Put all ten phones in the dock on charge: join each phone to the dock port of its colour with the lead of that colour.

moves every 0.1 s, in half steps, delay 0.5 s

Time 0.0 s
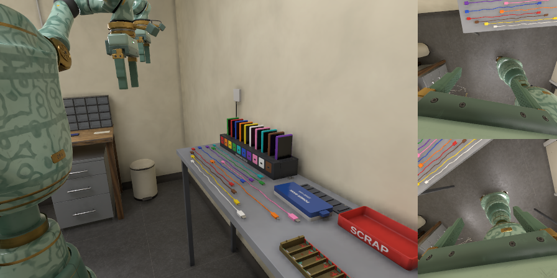C516 R442508416500600500506500400110e442446343 L430486519500600501506501400110e358428513

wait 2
R504500501501500498500
R509500504503498495500
R517498507507496493500e500498497
R523498509510494490500e498494489 L498498499
R531496512512492486500e499496487
R539494515514490483500e499496487
R546492518516488480500e499496484
R553488518519486477500e499496480
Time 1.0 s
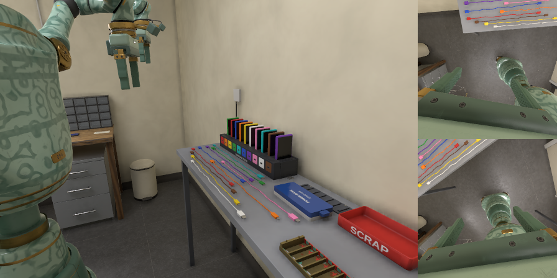C516 R444508416502600502507502400110e442447343 L430486519500600501506501400110e358428514

R558482521519482472500e499496480
R562476523520478468500e497492476
R566470524522474462500e498496474
R566462524521470459500e498496472
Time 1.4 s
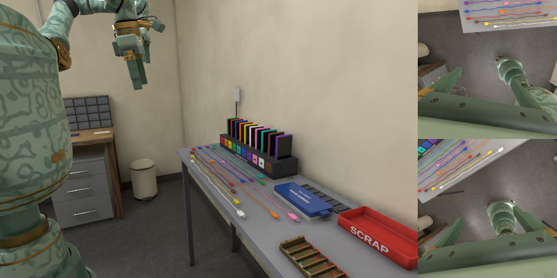C516 R451507419512599511514510401110e442446341 L430486519500600501506501400110e358428513

R566452524520464453500e496494471
R563442525518460447500e495492469
R556436524516458443500e494492467
R544430524513454439500e494494467
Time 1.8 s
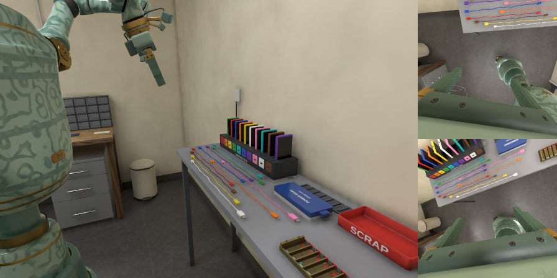C516 R464503424530591528530518406110e442445337 L430486519500600501506501400110e358428513

R534426521510448434500e494496464
R520424516505446430500e492496463
R505426513500444427500e490494462
R489432509498440423500e490496462
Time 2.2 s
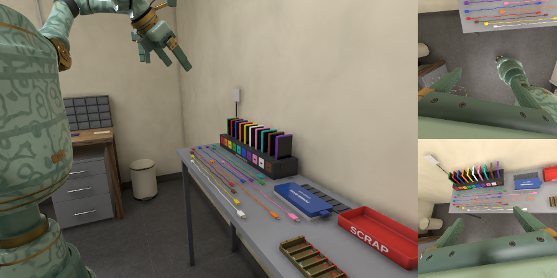C516 R478493429548572549559514421110e441444331 L430486519500600501506501400110e358428513

R473444503492438421500e491500460
R457458495488438419500e490502459
R446474487483436415500e490504459
R434496479478434416500
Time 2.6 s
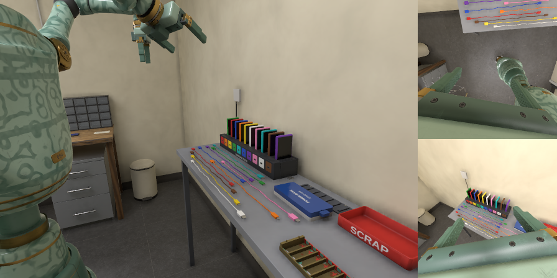C516 R484478433554544572584481449110e439442324 L430486519500600501506501400110e358428513

R430512468475434417500
R429534455471434419500
R432552440467432421500
R439570426462432425500e485504463
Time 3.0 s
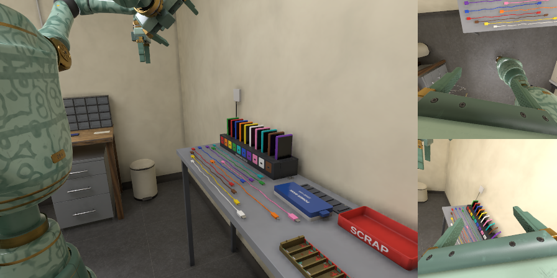C516 R477467433536524590572431489110e437441316 L430486519500600501506501400110e358428513

R448580413461432429500
R460590397458432434500
R471592385455434439500e481504467
R482592375451436444500e483506469
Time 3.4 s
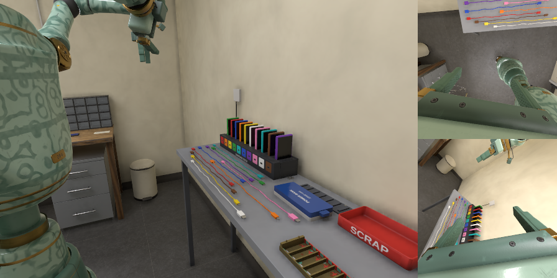C516 R463472425507530595515405529110e434441308 L430486519500600501506501400110e358428513

R495586367449440450500e482504470
R504576361449444457500e481504472
R511566359449448465500e482506473
R516554358447452471500e484506477
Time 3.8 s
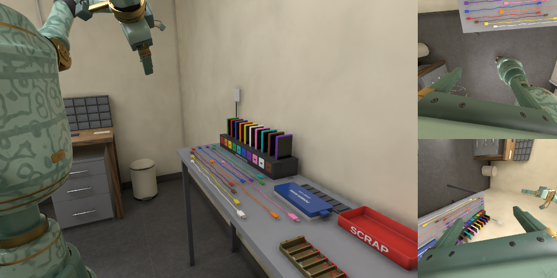C516 R453489406486559580451426546110e430442300 L430486519500600501506501400110e358428514

R519542360447458475500e484506477
R520530363448462481500e483506479
R521520368450468485500e484504481
R519510379453472487500e485506483
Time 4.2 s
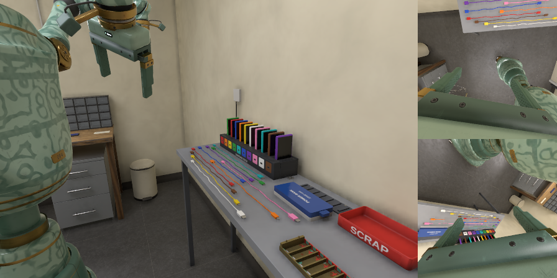C516 R452507378484587546413465536110e425444292 L430486519500600501506501400110e358428513

R516502389455476491500e485506480
R512498399459482493500e489508485
R510494409462486495500e487506484
R507490420466488496500e489506488
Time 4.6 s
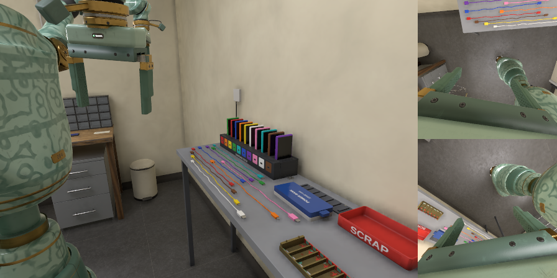C516 R456515349491599508402490516110e421446286 L430486519500600501506501400110e358428513

R505488430471492497500e490504490
R502488441474494499500e491504492
R499488448477496498500e493504493
R500488458481496499500e495504494
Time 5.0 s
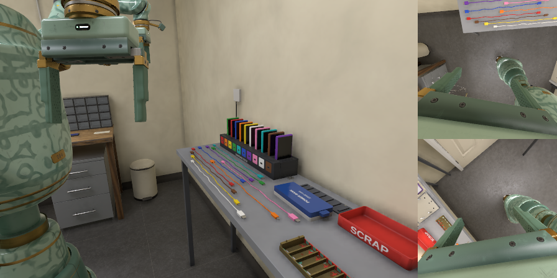C516 R459516326499597477400499502110e418448282 L430486519500600501506501400110e358428513

R500490466484498499500e496504495
R499494473487498501500e498504496
R498496482492500501500e498500499
R498496489494500501500e498500499
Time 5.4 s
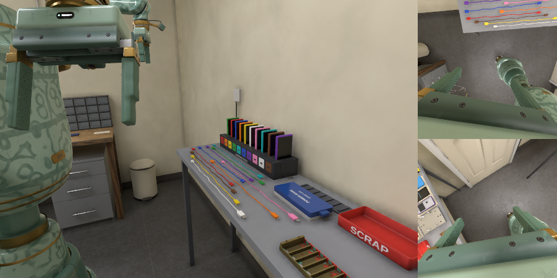C516 R459514311502591458400500496110e415449279 L430486519500600501506501400110e358428513

R499496494
R500498497498500499500
hold
hold
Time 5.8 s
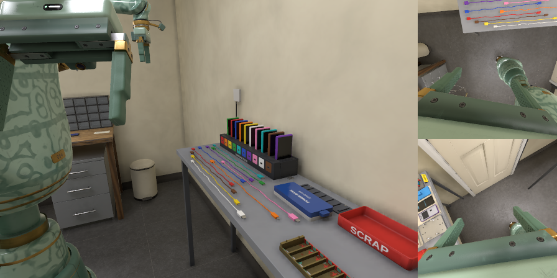C516 R459512305503586449400500495110e414450277 L430486519500600501506501400110e358428513

hold
hold
L502502501501500498500
L506504502501498496500
L509508504500498493500
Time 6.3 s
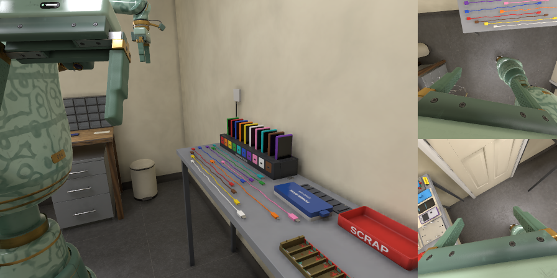C516 R459512303503585447400500495110e413450277 L430486519500600501506501400110e358428513

L514512507502496490500
L520516507503496485500
L526518508504496481500
L533518508503496478500
L540520506506496475500e493522517
L548520504503498471500e492526519
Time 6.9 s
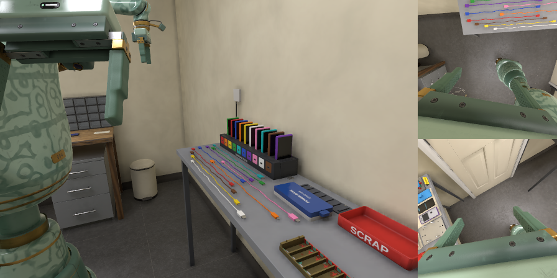C516 R459512303503585447400500495110e413450277 L431487519503600501507501400110e358429514

L554516499502500465500
L562510492501502460500
L569504482500504454500
L575496472498508450500e496548527
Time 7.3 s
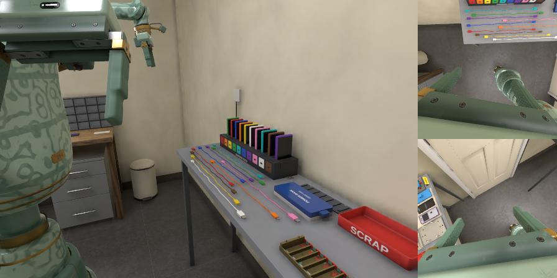C516 R459511303503585447400500495110e413450277 L436491521515599504510502401110e356433518

L577484459498514447500e500548524
L577472446496518443500e502552526
L573458434493524439500e504558525
L565444424496530436500e508560523
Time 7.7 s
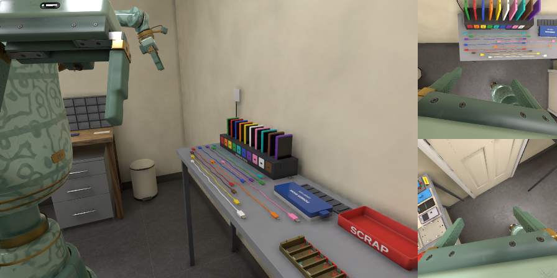C516 R459512303503585447400500495110e413450277 L448495520538592506511502401110e355440523

L555432414499534436500e514562522
L541424409502536433500e519558518
L527422409507540434500
L513422414514542434500
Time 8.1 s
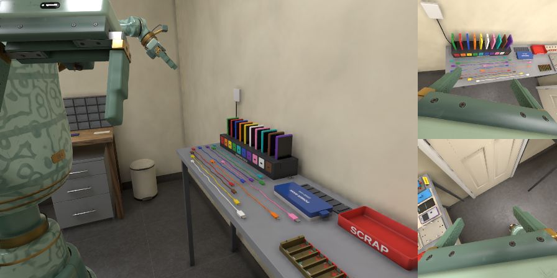C516 R459512303503585447400500495110e413450277 L464492512569572499501497400110e355451528

L504426420522540433500
L495436423528536435500
L486448422534536434500
L477460418538536434500
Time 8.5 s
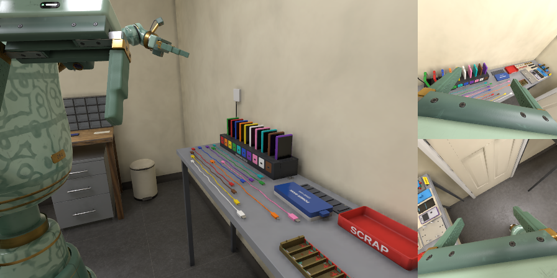C516 R459511303503585447400500495110e413450277 L476479495591535478477501403110e358463533

L470474413540536435500
L461490405545538436500
L451506395547540435500
L440522390547542435500
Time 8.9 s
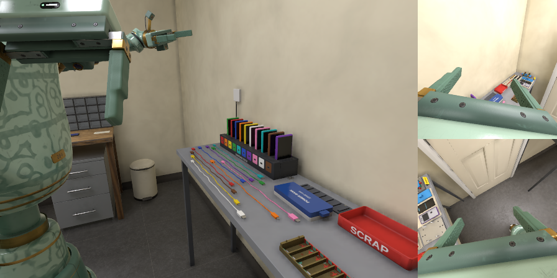C516 R459511303503585447400500495110e413450277 L477465477588497453456530415110e364475535

L432538384550548435500
L424556381553552434500e574518481
L416572386555556436500e576506478
L411586397555560436500e581498471
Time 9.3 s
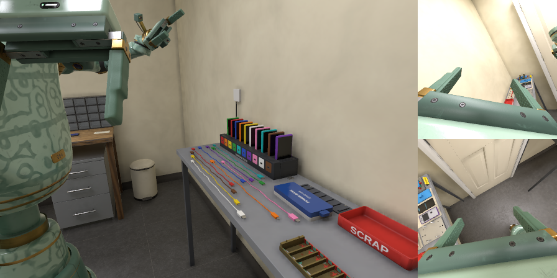C516 R459511303503585447400500495110e413450277 L471459459565477428461572442110e374484535

L411600411557562435500e581488468
L420610432558562438500e577476466
L430614456560562442500e576466460
L446614480560558445500e570458459
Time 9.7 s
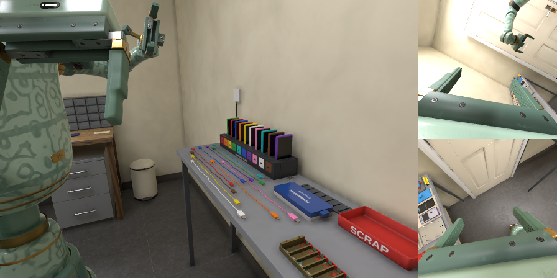C516 R459511303503585447400500495110e413450277 L457467435526485405490598482110e387491531

L462608503561556447500e563454459
L480600522560552452500e554446457
L495586535560548456500
L508574545559542461500
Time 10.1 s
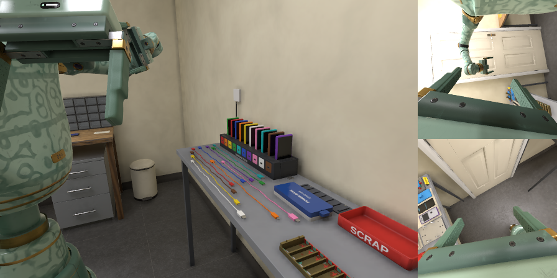C516 R459511303503585447400500495110e413450277 L439487416484523404536592516110e404489525

L518558551556536466500
L527542555552532468500
L530530555548528470500
L529520552544524475500
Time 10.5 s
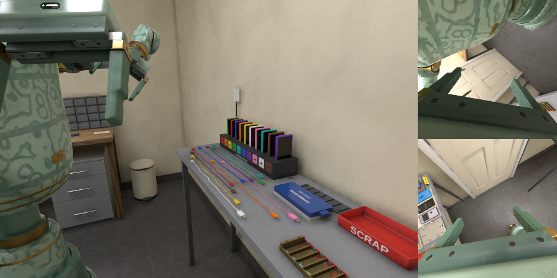C516 R459512303502585447400500495110e413450277 L430510416467568435575561526110e417480516

L529510549539520479500
L529502542533516481500e508468474
L525498537529512483500e507476480
L519496528524508487500
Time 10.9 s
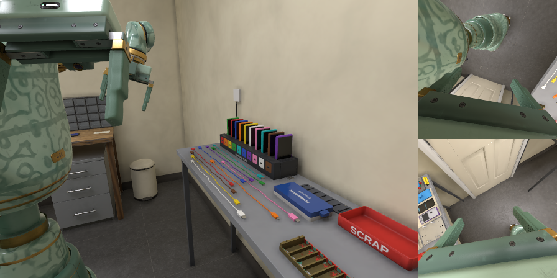C516 R459512303503585447400500495110e413450277 L434523427476594476594529520110e424469508

L515496520516506491500
L508498513511504495500
L503498507
hold
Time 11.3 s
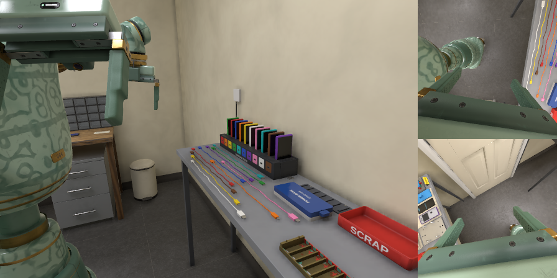C516 R459512303503585447400500495110e413450277 L441526437491599507599509510110e426460502

hold
hold
hold
hold
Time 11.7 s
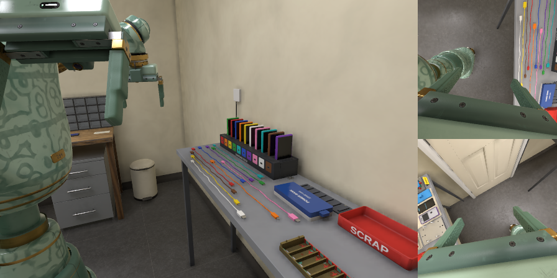C516 R459512303503585447400500495110e413450277 L444525442498598520600501506110e427456499

L498498499
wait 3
B501501500
B503503502
B505506504
B508509506
B512512508
B515515510
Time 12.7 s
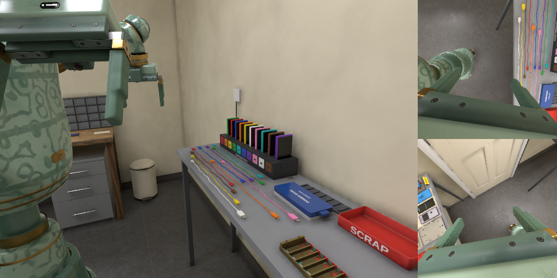C516 R459512303503585447400500495110e413450277 L444525442498598521600501506110e427456499

B517517512
B519520514
B522523515
B524525516
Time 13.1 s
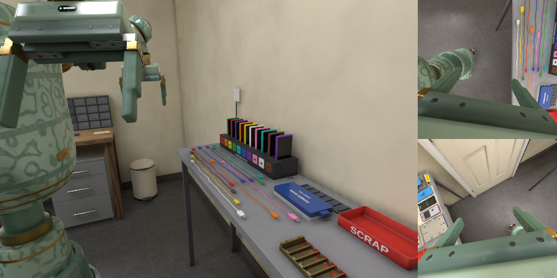C516 R463512307503585447400500494110e416450280 L446525446498598521600500507110e428456502

B525527518
B527528519
L497500500501500498500 B528530520
L499500502 B529530520
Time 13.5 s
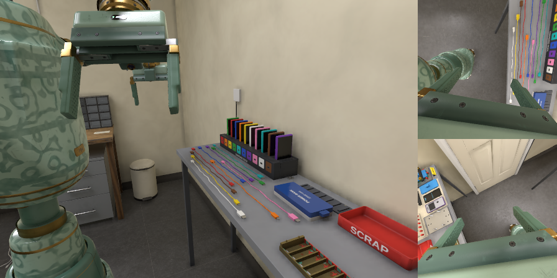C516 R473512319505585447401500490110e427450289 L451525457497598521599501511110e431456512

B529531521
B530532521
B530532521
B530531520
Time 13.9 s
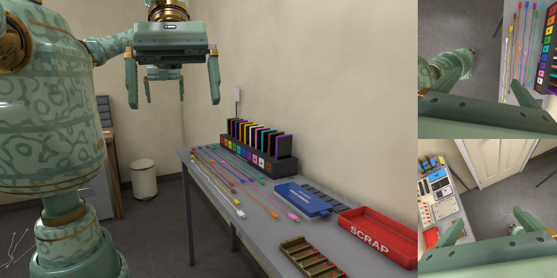C516 R487511338508585448401500485110e442450305 L458525474496598520599500516110e434456527

B529530520
B527529519
B526528519
B525526517
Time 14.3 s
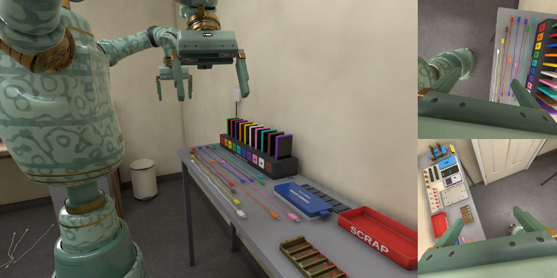C516 R502512360511585448402500479110e459450324 L464525494496598521598500522110e438456545

B523524516
B521522515
B519519513
B516517511
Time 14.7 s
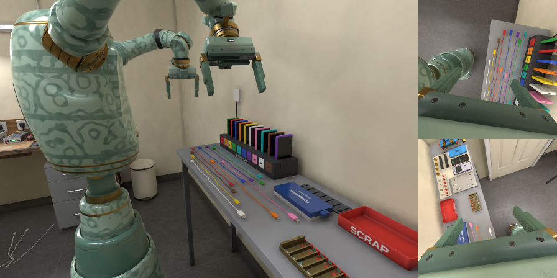C516 R515512382514585449404500473110e474450344 L470525514494598520596500527110e440456563

B514514510
B511511508
B508508505
B505505503
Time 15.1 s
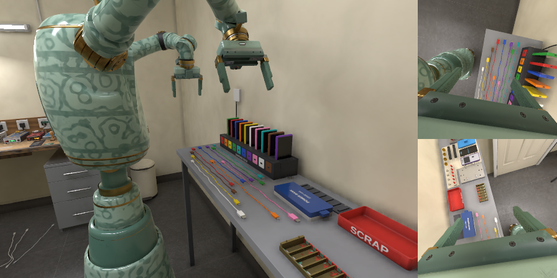C516 R524512400516585449405500469110e486450361 L473525530493598520595500532110e441456578

hold
hold
hold
R500504500 L500502500
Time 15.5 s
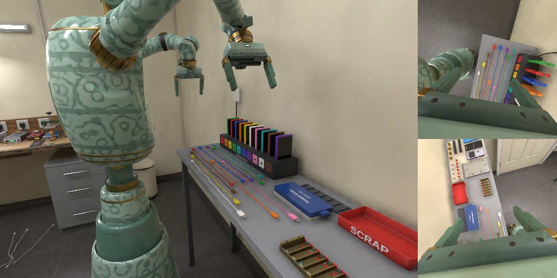C516 R529512410518585450406500466110e493450371 L474525539493598520594500534110e441456587

R499512502e500508503 L499514502e502514501
R500526500e500518503 L500528500e505528503
R500538500e503530502 L500538500e507542505
R502546501e506536502 L502546501e508546506
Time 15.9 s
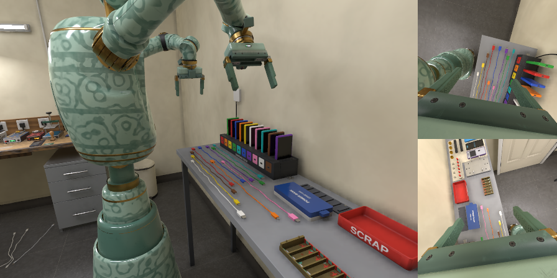C516 R530512411518585450406500466110e494450373 L475525539493598520594500535110e442456589

R500552500e508540503 L500552500e511548505
R500542500e504536501 L498544499499500502500e509544504
R498542499499500502500e504538501 L498540499e508544506
R500542500e504540501 L499540502e508546506
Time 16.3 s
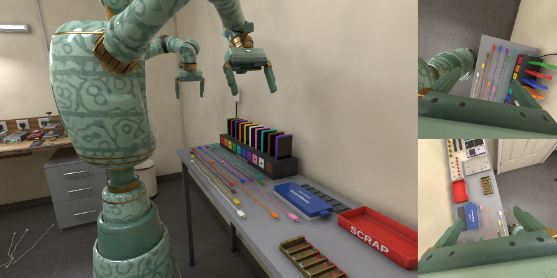C516 R530516411518585450406500466110e494452373 L475529540493598520594500535110e442459589

R500546500e506544499 L499546502e510550507
R500544500e507544497 L500546500e513550506
R498540499e506540499 L500540500e511544505
R500538500e504538498 L498538499e511542505
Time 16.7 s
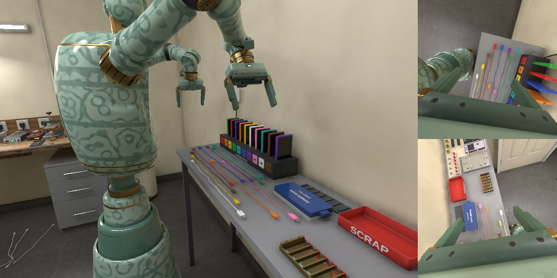C516 R530526411518585450406500466110e495460373 L475539540492598519594501535110e444468590

R499544502e506544499 L497544500e513548506
R499544502e507544497 L499544502e513550506
R498544499e505542496 L500544500e514548507
R498540499e505540496 L498540499e513546506
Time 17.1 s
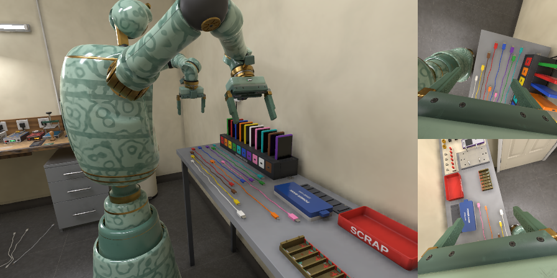C516 R530535411517585450406499466110e497469373 L475549540492598519594501535110e446479591

R496536499e502538497 L496536499e513544506
R498528499501500498500e501536496 L497528500e511540508
R498516499e498520496 L498516499501500498500e508526503
Re497504500
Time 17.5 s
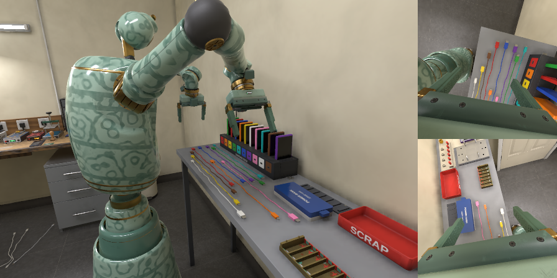C516 R530545412518585450406499466110e498478373 L475558540492598519594501535110e449488593

R496498499
hold
R500500500
hold
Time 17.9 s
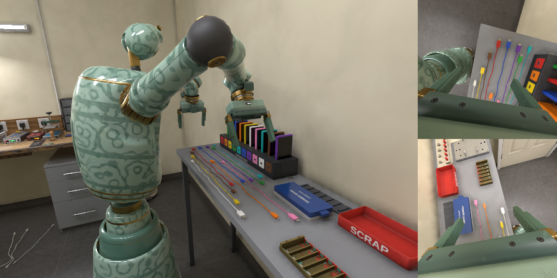C516 R530552411518585450406500466110e498486372 L475565540492598519594501535110e451498594

R501510496500500500460 L503506492500500500460
R505530486500500500460e509536484 L512518469500500500460
R508554474500500500460e511562474 L523532446500500500460
R512574465500500500460e508578467 L534544426500500500460
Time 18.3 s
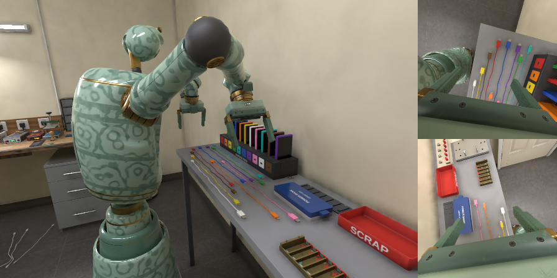C516 R530552411518585450406500466110e498487372 L475565539493598520594500535110e452499594

R513582460500500500460e503584468 L535550417500500500465
R514584459500500500478e496576471 L537552416
R515584461e494562477 L538552421
R514580469e497550483 L540554435497500500500
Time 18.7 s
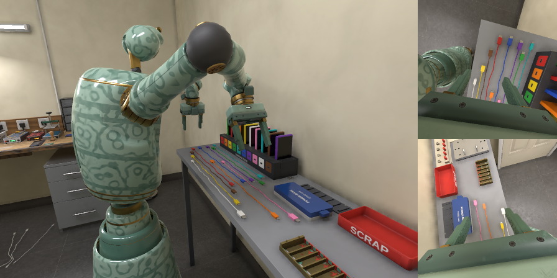C516 R530556410518585450406500466070e499489371 L476568536493598520594500535057e455500592

R515574479e502540494 L544556455e524526473
R518568491e513528506 L545558480e519538469
R520562499 L546556500
R519554504 L542552510
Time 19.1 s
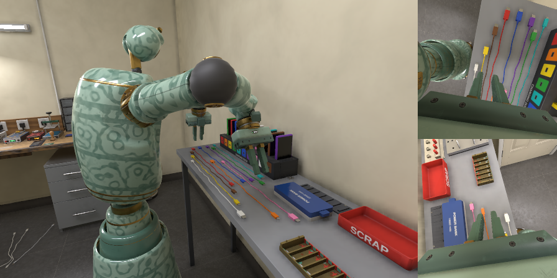C516 R534573401518585450406499466017e499506364 L484578519493598521594500535020e470507578

R515540506 L532538513
R507520505 L517518507
hold
hold
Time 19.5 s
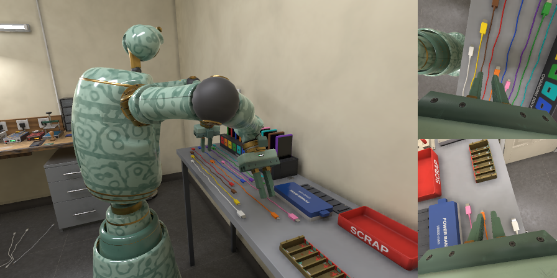C516 R537589397518585450406499466017e500514363 L493590511492598520594501534020e478514566

hold
hold
hold
R500498500 L499500502
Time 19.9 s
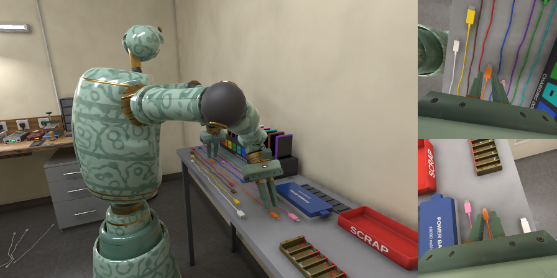C516 R540596398518585450406499466017e504517367 L499597513492598520594501534020e478520565

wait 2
R499498502
hold
R500498500
R506506499 L502508501
R511516498 L503520502
R508522499500498500500 L504524501500498500500
R503520500 L502520501
R500516500 L500518500
